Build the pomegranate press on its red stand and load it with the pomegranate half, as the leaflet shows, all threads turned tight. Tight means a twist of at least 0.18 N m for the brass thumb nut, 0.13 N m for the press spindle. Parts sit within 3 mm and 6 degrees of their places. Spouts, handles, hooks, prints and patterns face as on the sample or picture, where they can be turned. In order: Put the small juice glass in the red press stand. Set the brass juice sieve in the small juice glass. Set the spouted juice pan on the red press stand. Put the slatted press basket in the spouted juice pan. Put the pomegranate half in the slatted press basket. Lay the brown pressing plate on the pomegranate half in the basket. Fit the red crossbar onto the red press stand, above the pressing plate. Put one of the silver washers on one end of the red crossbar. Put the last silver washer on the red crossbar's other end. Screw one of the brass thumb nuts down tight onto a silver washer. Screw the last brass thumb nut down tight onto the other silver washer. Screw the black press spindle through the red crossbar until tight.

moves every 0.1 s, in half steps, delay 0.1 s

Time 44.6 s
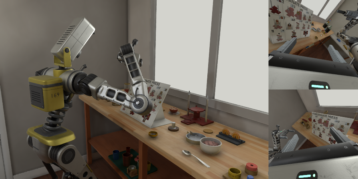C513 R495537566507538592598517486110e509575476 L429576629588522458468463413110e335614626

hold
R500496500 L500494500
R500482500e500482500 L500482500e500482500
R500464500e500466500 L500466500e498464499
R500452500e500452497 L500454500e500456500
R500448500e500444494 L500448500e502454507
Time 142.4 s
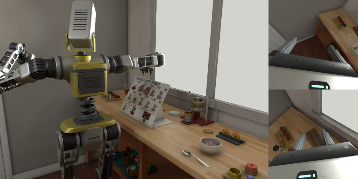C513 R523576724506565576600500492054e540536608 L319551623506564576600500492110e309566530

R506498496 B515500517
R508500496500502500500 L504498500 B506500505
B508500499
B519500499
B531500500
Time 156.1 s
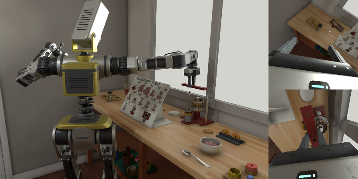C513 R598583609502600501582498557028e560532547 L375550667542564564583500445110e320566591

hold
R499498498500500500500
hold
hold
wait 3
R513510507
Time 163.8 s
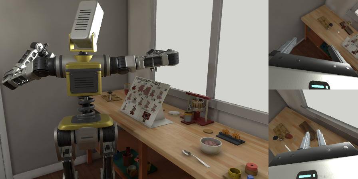C513 R535563682514564575598500482025e555530574 L347550651527564572594501465110e310566566

L500500498 B502500569
B502500563
B501500555
B501500544
R502500498 L502500502 B501500531
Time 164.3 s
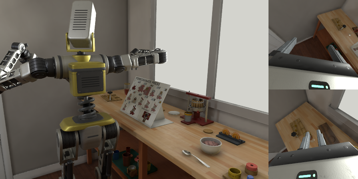C513 R495563705495564576600500507025e541530605 L321550627508564576599500489110e307566535

B501500517
R504502500 B502500505
L502500502 B510500500
R502500500 L502500502 B522500499
B535500500
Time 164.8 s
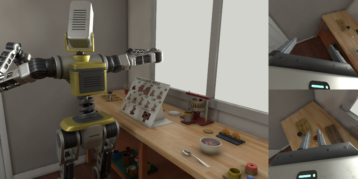C513 R485563709490564576599500513025e536530613 L315550622503564577600501496110e307566530

B545500501
B553501501
B559500500
B562500500
B563500500
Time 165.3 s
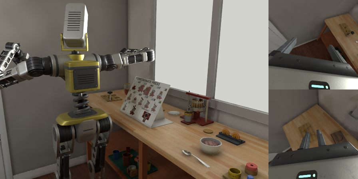C513 R470563731490564576599500514025e522530634 L301550644503564577600501496110e293566551

B561500501
B557500501
B551500500
B543500500
B532500500
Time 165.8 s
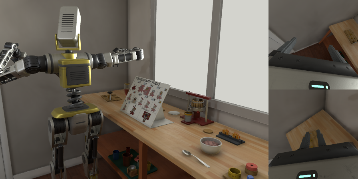C513 R452563759490564576599500514025e505530662 L283550671503564576600500496110e275566578

B520500500
B508500500
hold
hold
hold
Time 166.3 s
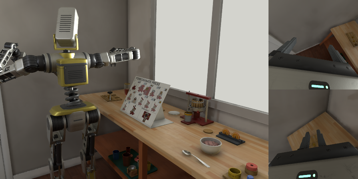C513 R447563767490564576599500514025e499530670 L278550679503564576600500496110e270566587

hold
hold
hold
R496520498494500500500
R488544495486500497500
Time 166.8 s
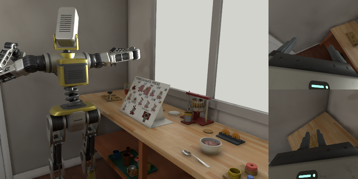C513 R447563767490564576599500514025e499530670 L278550679503564576600500496110e270566586

R482572491476498497500
R479590487470498496500
R477598487466500494500
R475600487464500494500
R475602485466498494500
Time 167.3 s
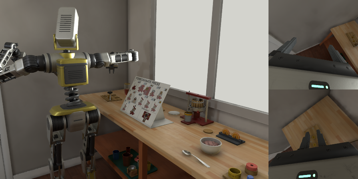C513 R442583764492580559599500514025e495536678 L278550679503564576600500496110e270566586

R475600485466498494500
R475598485466498494500
R475600485466498494500
R477598485466500494500
R477594485466500494500
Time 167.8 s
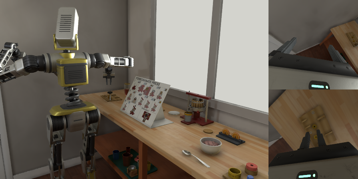C513 R435611760495595530599500516025e485550690 L278550679503564576600500496110e270566586

R477588485468498494500
R481576487474498497500
R486554491480500497500
R492534494488500497500
R494516498494500500500
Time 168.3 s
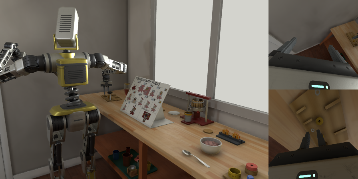C513 R430633756500600502599500517025e471563698 L278550679503564576600500496110e270566586

hold
hold
hold
hold
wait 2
R502510498
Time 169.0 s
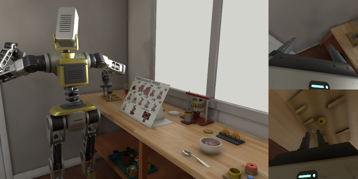C513 R429635756500600500599500517025e469564699 L278550679503564576600500496110e270566586

R502518498502500498500
R502520498
R500520498
R500518500
R500516500
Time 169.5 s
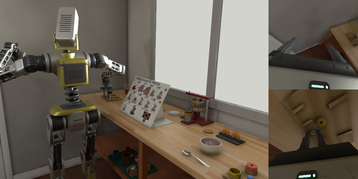C513 R430640756501600501599499517025e469565698 L278550679503564576600500496110e270566586

hold
R500506500500500500497
hold
hold
R502506500500502500497
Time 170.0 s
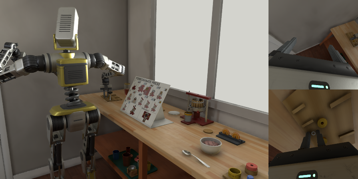C513 R429641756500600500598500517022e468566698 L278550679503564577600500496110e270566586

hold
R502506498500500500497
hold
R502506498500500500497
hold
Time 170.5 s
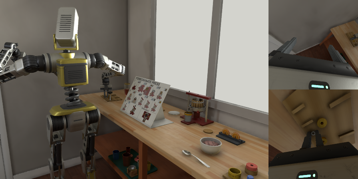C513 R430641756500600501599500517014e468566698 L278550679503564576600500496110e270566586

hold
hold
hold
R504486498500502500496
R512464499500508500500
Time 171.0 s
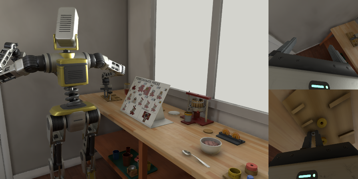C513 R430641756500600501599500517014e469566698 L278550679503564576600500496110e270566586

R536440504506520500500
R562430505512534501500
R574426504514542503500
R578426504514544503500
R580428504514544503500
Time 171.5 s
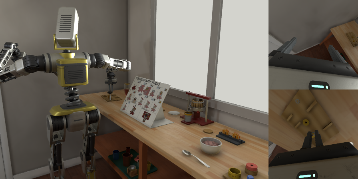C513 R444623757500600510599501489013e481556693 L278550679503564576600500496110e270566586

R580428506514544503500
R580428506512544503500
R580426506514544503500
R580426504514544501500
R582428502514544501500
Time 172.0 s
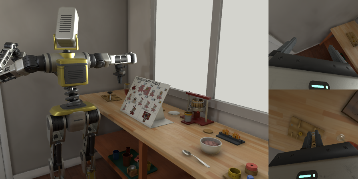C513 R466603758505597522586507449013e493540682 L278550679503564576600500496110e270566586

R582428504514544503500e520464465
R582428504514544503500e516472469
R576432504514542501500e514482471
R568440504512536501500e509486478
R552456503508526500500
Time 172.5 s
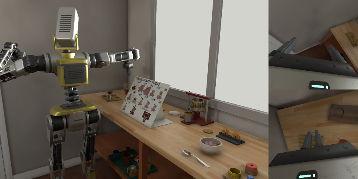C513 R488583759514594532558518421013e498530673 L278550679503564576600500496110e270566586

R534472502506518500500
R516484501
hold
R500500500500500500500
hold
B499500500
B493500500
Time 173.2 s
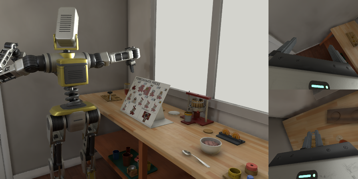C513 R494578759517593533549521415013e499528670 L278550679503564576600500496110e270566586

B481500500
R500500498 B468500500
R502498496 B456500500
B447500500
B442500501
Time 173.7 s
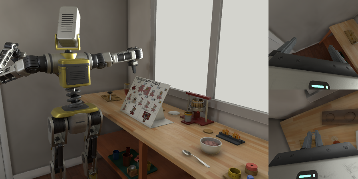C513 R501578749517593533549521415013e506529660 L285550669503564576600500496110e277566576

B439500501
B439500500
B443500500
B450500500
B458500500
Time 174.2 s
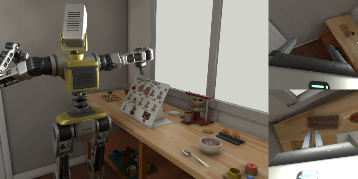C513 R519578721517593533549521416013e524528632 L303550640503564577600501496110e295566548

B469500500
B482500500
B494500499
B500500491
B501500477
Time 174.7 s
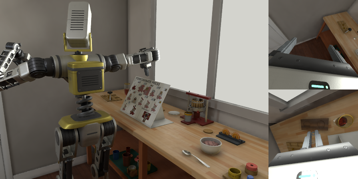C513 R527578708517593533549521416013e532528619 L311550628503564577600501496110e303566535

R504500498 B500500463
L504498500 B500500451
R502500498 B500500441
L502500502 B500500433
R502500500500502500500 L502500502 B499500429
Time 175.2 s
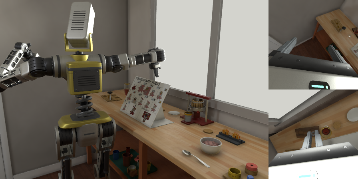C513 R550578691522593530536521409013e541528603 L324550645515564575598500481110e302566555

B499500428
B500500429
R499500498 B500500434
B500500441
R498500501 B500500451
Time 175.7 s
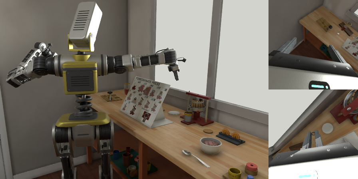C513 R585578652530593523509521403013e552528569 L355550669534565568589500455110e309566588

B500500462
R499500503 L497500499 B500500476
R499500503 B500500490
R497500504 L495500498
hold
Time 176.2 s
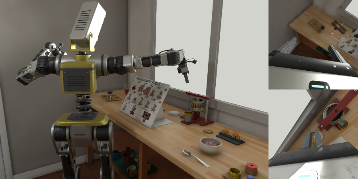C513 R596578632532593519497521402013e554528553 L370550677542564564583501444110e315566602

L500500500
R502500499500498500500
hold
hold
hold
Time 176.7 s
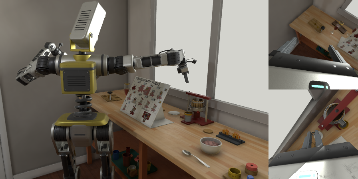C513 R596578632532593519498521402013e554529554 L370550676542564564583500444110e314566601

R500510496497500506500
R499520489491500514500
R498532483486498524500
R498540479481498528500
R497540477481500528500
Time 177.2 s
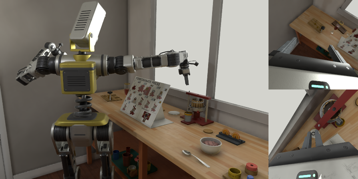C513 R596583629519597512496513401013e554531557 L370550676542564564583500444110e314566601

R496536480485500526500
R499526485488498520500
R499518489491498514500
hold
hold
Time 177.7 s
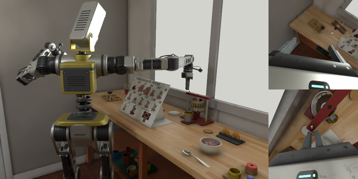C513 R595591625500600500496500400013e555537565 L370550676542564564583500444110e314566601

hold
hold
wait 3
R512502501
R521504500500502500500
R521504500
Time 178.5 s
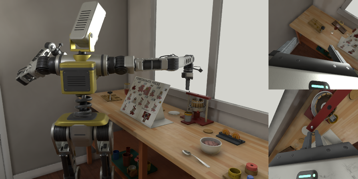C513 R596591625500600500496500400013e555538566 L370550676542564564583500444110e314566601

R516502500
R511500499
R503502501
R500504500
R500508500
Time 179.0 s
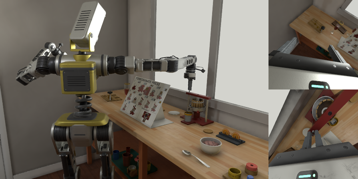C513 R600591625500600500495500400013e555540569 L370550676542564564583500444110e314566601

R502510499
R500510500
hold
hold
hold
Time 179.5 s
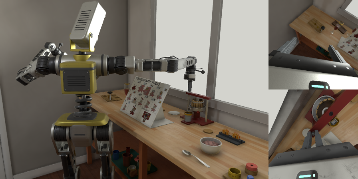C513 R600594625500600500495500400013e555540569 L370550676542564564583500444110e314566601

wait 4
R500506500
R500512500
hold
hold
hold
